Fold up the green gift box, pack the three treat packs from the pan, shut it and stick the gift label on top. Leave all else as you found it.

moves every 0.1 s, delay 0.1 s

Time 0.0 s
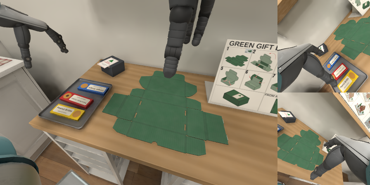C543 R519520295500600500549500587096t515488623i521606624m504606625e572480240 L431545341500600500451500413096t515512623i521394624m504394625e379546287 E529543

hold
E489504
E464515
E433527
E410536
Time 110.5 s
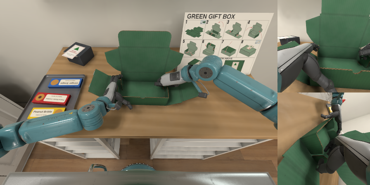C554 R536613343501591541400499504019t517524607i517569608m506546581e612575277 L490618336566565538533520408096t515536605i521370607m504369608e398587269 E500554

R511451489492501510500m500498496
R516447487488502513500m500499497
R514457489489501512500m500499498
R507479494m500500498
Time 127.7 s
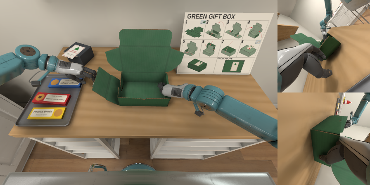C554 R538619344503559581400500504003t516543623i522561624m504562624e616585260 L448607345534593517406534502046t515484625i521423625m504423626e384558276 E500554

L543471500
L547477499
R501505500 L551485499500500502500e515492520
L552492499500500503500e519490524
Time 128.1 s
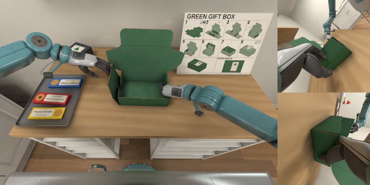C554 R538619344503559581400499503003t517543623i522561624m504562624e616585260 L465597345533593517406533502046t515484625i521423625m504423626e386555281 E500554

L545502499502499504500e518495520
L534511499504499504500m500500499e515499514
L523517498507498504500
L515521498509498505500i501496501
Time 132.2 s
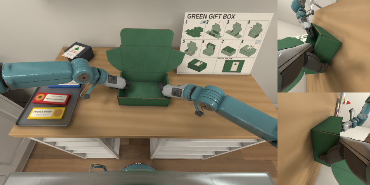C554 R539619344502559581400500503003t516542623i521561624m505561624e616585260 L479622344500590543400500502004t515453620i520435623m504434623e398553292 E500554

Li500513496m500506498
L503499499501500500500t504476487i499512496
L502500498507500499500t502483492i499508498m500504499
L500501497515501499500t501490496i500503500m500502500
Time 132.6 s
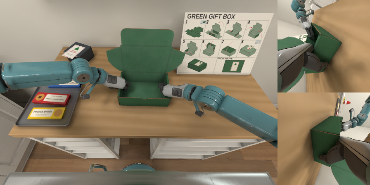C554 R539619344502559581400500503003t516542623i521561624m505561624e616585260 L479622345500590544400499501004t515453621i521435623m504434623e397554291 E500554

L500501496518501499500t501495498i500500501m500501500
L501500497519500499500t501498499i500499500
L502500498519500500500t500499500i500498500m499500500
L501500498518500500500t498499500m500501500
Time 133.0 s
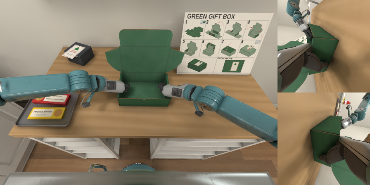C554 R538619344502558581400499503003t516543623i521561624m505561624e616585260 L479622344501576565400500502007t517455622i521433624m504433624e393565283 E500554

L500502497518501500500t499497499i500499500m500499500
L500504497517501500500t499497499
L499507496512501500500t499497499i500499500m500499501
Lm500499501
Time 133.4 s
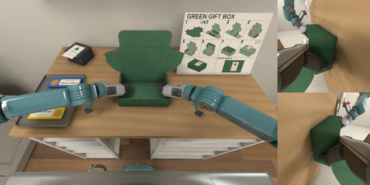C554 R538619344502558581400499503003t516543623i521561624m505562624e616585260 L479619345501561579400501501011t517458623i521432624m504433624e392572278 E500554

Lt498497499
Rt504530483i499481492
hold
R500500501500500500500 L500500501500500500500
hold
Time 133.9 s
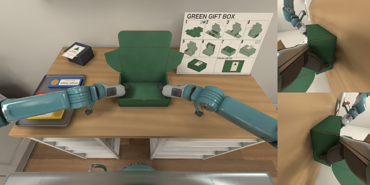C554 R538619344502558581400499503003t516543623i522561624m505562624e616585260 L479619344501561579400501501012t516459624i521431624m504432625e392571278 E500554

hold
hold
hold
Rt503527486i498483493m500490496 Li500499500
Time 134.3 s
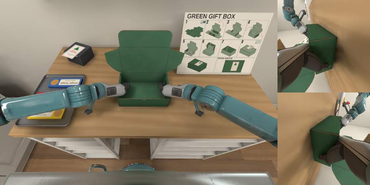C554 R538619344502558581400499503003t517543623i522561624m505562624e616585260 L479619344501561579400501501012t516458623i521431624m504432625e392572278 E500554

Rt504530483i498481491m500489494
hold
Ri499481492m499488495
Rm499489495
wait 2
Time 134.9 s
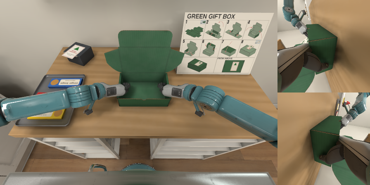C554 R538619344502559581400499503004t516543623i519561624m504562624e616585260 L479619344501561579400501501012t516458624i521430624m504432625e392572278 E500554

R500501501
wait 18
R500500501t502518492i501490496m501493497 L500501500t500499500i500499501m500499500
R500499501t500502500i500499500m500499500 L500500500t499510501i500496501m500495500
R500498501t500499500i500501500m500501500 L500499500t499522501i500493500m500491500
R500497501t500499500i499501500m500501500 L500498500t500525500i500493500m500490500
R500497500t500499500i499501500m500502500 L500498500t500518500i500495500
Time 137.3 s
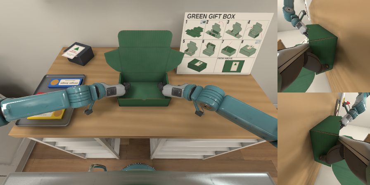C554 R538618344502559581400499503008t516541624i519563624m504563624e616585260 L479619344501561579400501501033t515473625i521424625m504425625e392572277 E500554

R500495500499501500500t500498500i500502500m500502500 L500495500500500500500
R499482498493504502500t500487500i501510501m500508500 L500482499494496498500
R499467496487507504500t500478500i501516501m500514501 L500468496487492497500
R501460495484509505500t500478500i501518501m500516501 L499459495484491496500
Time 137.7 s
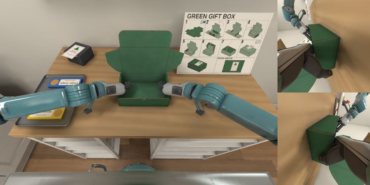C554 R538613343504564577400498507022t516533624i519570625m504569624e616583263 L479613344499565576400503497050t515485625i521421625m504420625e391567280 E500554

R503459494482510505500i501510500m500510500 L497459494483490496500
R510465492480511505500i501503500m500503500 L491465493481489496500
R517473490478512505500i501498500m500498500 L484473492479488495500
R525481489477514506500i501497500 L477480490478487495500
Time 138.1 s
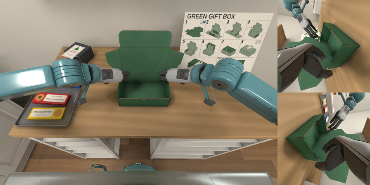C554 R541598339509583556403494523052t516515624i520582625m504581625e618575270 L476598340494583556402505480050t515486625i521421625m504420625e388556283 E500554

R529486488476514506500 L472485489476486495500
R531488488475514506500 L470487489475486494500
R529489489477513506500i500499500 L472488490477487494500
R518493493486508504500 L482493494486492497500
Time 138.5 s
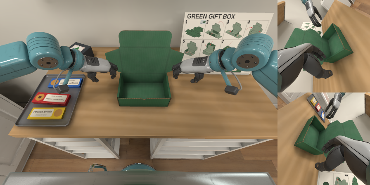C554 R553592333508597522410498544050t516514624i521580625m504579625e622568269 L464592334493597523409503460050t515486625i521421625m504420625e383549278 E500554

R507498498494503501500 L494498498495497499500
hold
R499501500500500500500
hold
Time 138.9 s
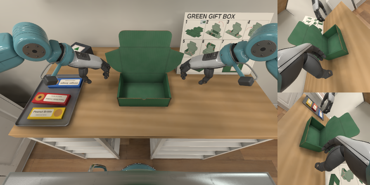C554 R556591331507599512412500548050t516514624i521579625m504579625e623567269 L462591333494599514411501455050t515486625i521421625m504420625e382548277 E500554

R500500500
L490503504499494499500t500505500i500495500m500495500
L471506512498484498500t500510500i500490500m500491500e489496485
L457508518498477497500
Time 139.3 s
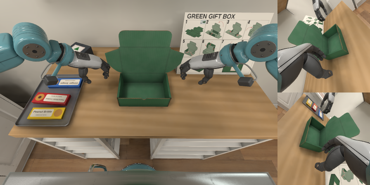C554 R556591331507599513412500548050t516514624i521579625m504579625e623567268 L458592334494599513414501449056t515488625i521418625m504417625e380548275 E500554

L453509519499474497500
L453510520499474497500
L453509520498474497500
L453509520498474497500
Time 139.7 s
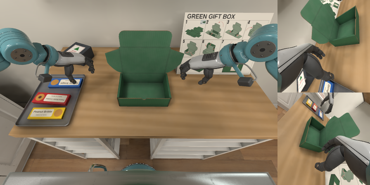C554 R556591331507599513412500548050t516514624i521579625m504579625e623567269 L439596342495600508439503421069t515495625i521411625m504412625e376548267 E500554

L453509519498474497500
L455510519498475497500
L457511518499476498500
L462515516499478498500
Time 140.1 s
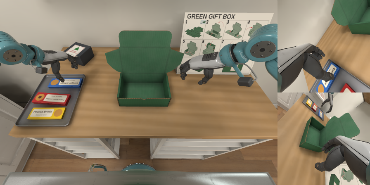C554 R556591331507599513412500548050t516514624i521579625m504579625e623567269 L419600350498600503472502404069t515496625i521411625m504412625e374549264 E500554

L468520513499482498500
L477526510500488499500e502505503
L486532506500492500500
L493526504500496500500
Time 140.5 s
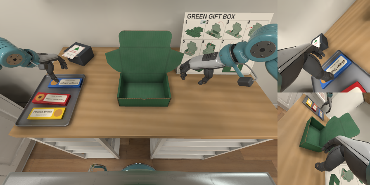C554 R556591331507599513412500548050t516514624i521579625m504579625e623567269 L407609355500600502495502400069t515496625i521411625m504411625e375551265 E500554

L498514501
hold
L500500500
hold
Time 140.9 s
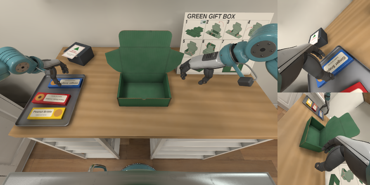C554 R556591331507599513412500548050t516514624i521579625m504579625e623567269 L406615356500600501498501400069t515496625i521411625m504411625e376552266 E500554

L500502500500499500500t500502500i500498500m500497500
L501511498500498500500
L501521497500498500500i500498500
L500523498
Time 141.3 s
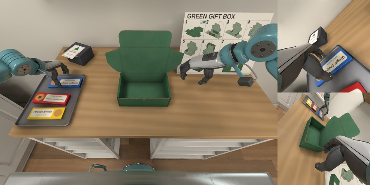C554 R556591331507599513412500548050t516514624i521579625m504579625e623567269 L406618356500600501499501400073t515497625i521410625m504409625e376553266 E500554

L500519499
L500511500
hold
hold
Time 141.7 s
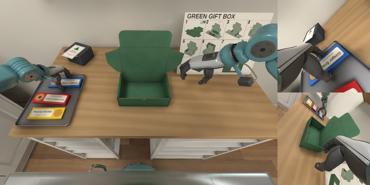C554 R556591331507599513412500548050t516514624i521579625m504579625e623567269 L406624355500600501500501400074t515498625i521409625m504409625e377556266 E500554

Lt500498500i500503500m500503500
Lt500496500i500506500m500505500
Lm500505500
Lt500495500i500506500m500505500
L500501500t500495500i500505500m500505500
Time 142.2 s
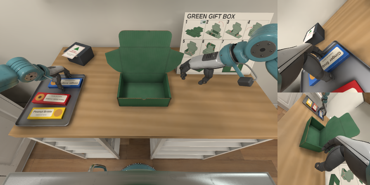C554 R556591331507599513412500548050t516514624i521579625m504579625e623567269 L406624355500600501500501400066t515496624i521415625m504414625e377556267 E500554

Lt500495500i500505500m500505500
Lt500495500i500505500m500505500
Lt500495500i500505500m500505500
Lt500495500i500505500m500505500
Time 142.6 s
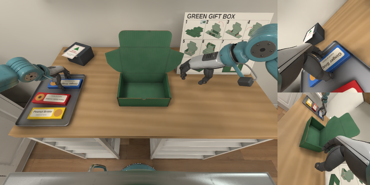C554 R556591331507599513412500548050t516514624i521579625m504579625e623567269 L406624355500600501500501400057t515493624i521421625m504421625e377556266 E500554

Lt500494500i500501500m500504500
Lt500498500m500499500
Lt501492500i500504500m500501500
Lt501486499i499508499m500503499
Lt501482499i499511498m500505499
L500498500m500505499
L500484500t501482498i500512498m500507499
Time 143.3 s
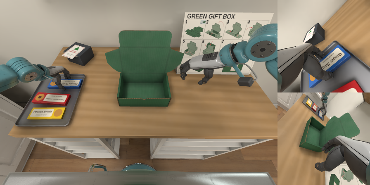C554 R556591331507599513412500548050t516514624i521579625m504579625e623567269 L406624355500600501500501400053t515491624i521423625m504423625e377556266 E500554

L500467500
L502452499m500506499
L508447498
L524458496e499486503
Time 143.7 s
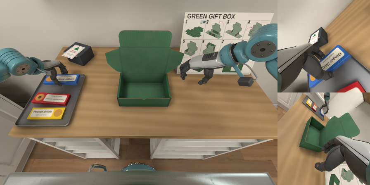C554 R556591331507599513412500548050t516514624i521579625m504579625e623567269 L407609355500600502500502400052t515491624i521424625m504423625e375550265 E500554

L542475493
L556490491
L563498490
L566502490
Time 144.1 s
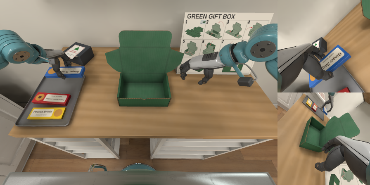C554 R556591331507599513412500548050t516514624i521579625m504579625e623567269 L426600352500600502500502400052t515491624i521424625m504423625e379551272 E500554

L566502490500501500500e526510533
L566501490e531509535
L566501490e536510536
L567502489e542511535
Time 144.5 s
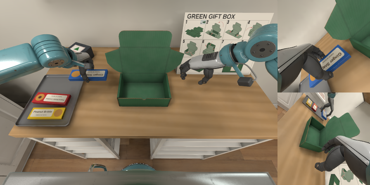C554 R556591331507599513412500548050t516514624i521579625m504579625e623567269 L454600347500600502499502400052t515491624i521424625m504423625e392555287 E500554

L566501489e547510533
L566501489e551509530
L566502489500501500500e555508527
L565501490e557506522
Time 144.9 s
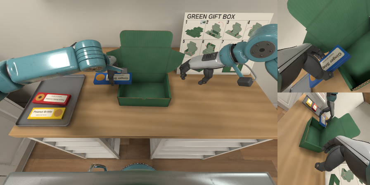C554 R556591331507599513412500548050t516514624i521579625m504579625e623567269 L482601342500600501499501400052t515491624i521424625m504423625e414559300 E500554

L562501490e556504517
L551500492
L538500494
L520500497
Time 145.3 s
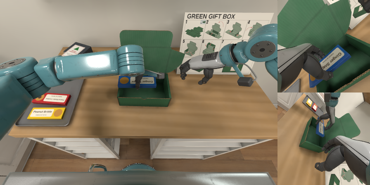C554 R556591331507599513412500548050t516514624i521579625m504579625e623567269 L506601339500600501499501400052t515491624i521424625m504423625e434560305 E500554

L507501498t500483499
hold
hold
hold
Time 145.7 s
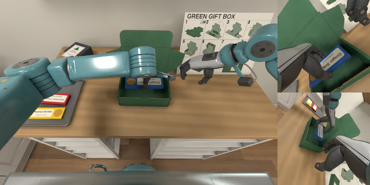C554 R556591331507599513412500548050t516514624i521579625m504579625e623567269 L510602338500600502499502400052t514491624i521424625m504423625e436561305 E500554

L500514501
L500529501500501500500
L500536501
L500535502500501499500e499514495
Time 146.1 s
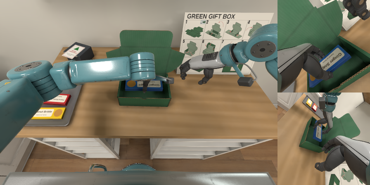C554 R556591331507599513412500548050t516514624i521579625m504579625e623567269 L510610338500600501498501400052t514491624i521424625m504423625e436566303 E500554

L501532501500501499500e500511495
L500528501500501500500
L500521500
L500514500
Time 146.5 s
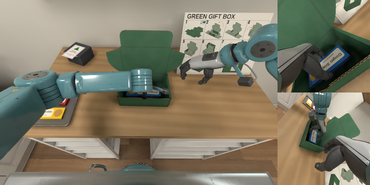C554 R556591331507599513412500548050t516514624i521579625m504579625e623567269 L510623339500600501496501400052t514491624i521424625m504423625e436570301 E500554

L500507500
hold
hold
L500500500500500500500
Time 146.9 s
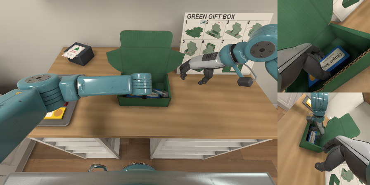C554 R556591331507599513412500548050t516514624i521579625m504579625e623567269 L510625339500600501496501400052t514491624i521424625m504423625e436571301 E500554

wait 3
Lt502485499i500509499m500505499
Lt501494500i500504500m500502500
Lt500501500i500499500m500499500
Lm500499500
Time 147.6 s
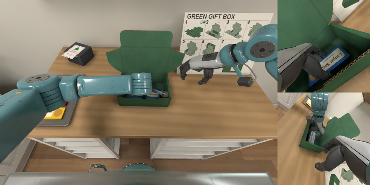C554 R556591331507599513412500548050t516514624i521579625m504579625e623567269 L510625339500600501496501400055t514493624i521423625m504422625e436571301 E500554

Lt500501500i500498500m500498500
Lt500502500i500498500m500498500
Lt500504500i500495500m500495500
Lt500508500i500489500m500488500
Lt501505500m500489500
Lt501501500m500491500
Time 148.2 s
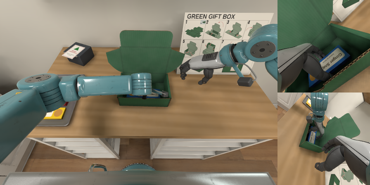C554 R556591331507599513412500548050t516514624i521579625m504579625e623567269 L510625339500600501496501400073t514500624i521412626m504411625e436571301 E500554

L500499501t501497500
L500480500m501500500
L500455499m500502500
L494445498e493474510
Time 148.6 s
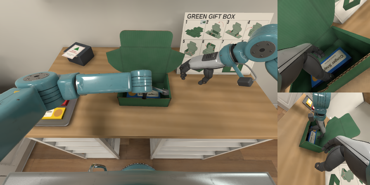C554 R556591331507599513412500548050t516514624i521579625m504579625e623567268 L510616339501600501496501400073t515497624i521410625m504409625e436568302 E500554

L485449498e486474508
L467467498e468483500
L448487497500501500500e450493490
L436499496e439497481
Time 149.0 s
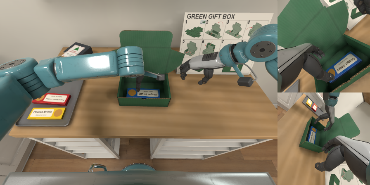C554 R556591331507599513412500548050t516514624i521579625m504579625e623567268 L496601338501600502496502400072t515497624i521410625m504409625e422560302 E500554

L434501496e437496475
L434501496500501501500e439493469
L435502496e442491463
L434502495499501500500e446488457
